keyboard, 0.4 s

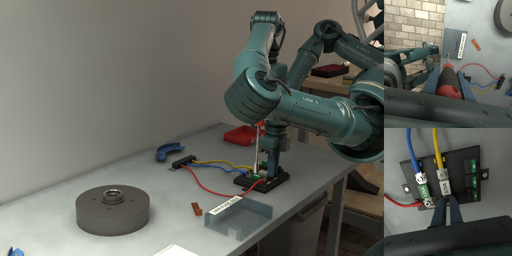R 263 608 1439, 0 100 0, 59 0 81, 9. L 175 341 1186, 0 100 0, -72 0 70, 34. Base. Camera 652, 1 31 95, 100 -2 0

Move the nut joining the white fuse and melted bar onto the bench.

R> r3 q16 x9 L> x34
